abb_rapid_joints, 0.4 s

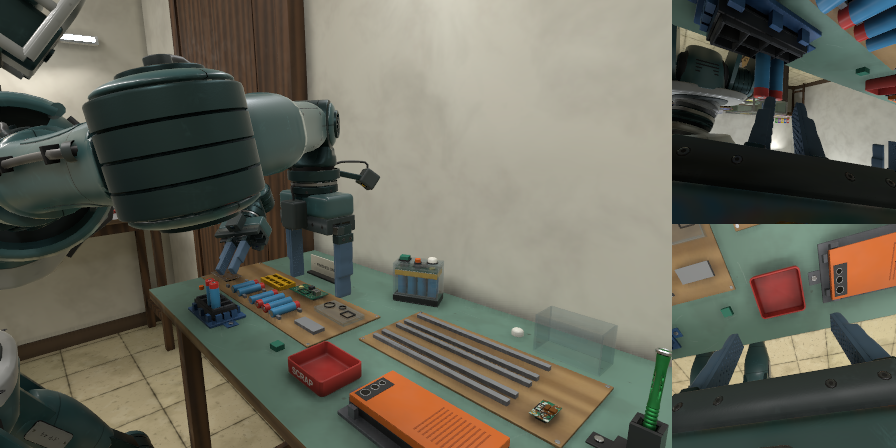R joints 114 79 -106 122 -82 94 -136, 357 -337 158, 0 0 -100, 0 -100 0, 99. L joints 81 24 -96 85 -41 77 -104, 357 -17 96, -66 -49 -57, 51 -85 15, 21. Torso joints 345. Base. Camera 47 -775 347, 61 77 -21, 78 -62 -3
T_ROB_R: MoveAbsJ [114.3,78.5,-106.4,122.4,-82.1,93.5,-136.5], vmax, fine, tool0;
T_ROB_R: g_MoveTo 98.9;
T_ROB_L: MoveAbsJ [81.3,23.8,-95.9,84.7,-40.6,77.1,-103.7], vmax, fine, tool0;
T_ROB_L: g_MoveTo 20.5;
Set_torso [344.6];
Set_base [0.0,0.0,0.0];

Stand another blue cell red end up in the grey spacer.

T_ROB_L: MoveAbsJ [87.4,18.8,-98.9,85.2,-51.8,75.8,-103.3], vmax, fine, tool0;
Set_base [-0.1,-0.1,0.0];
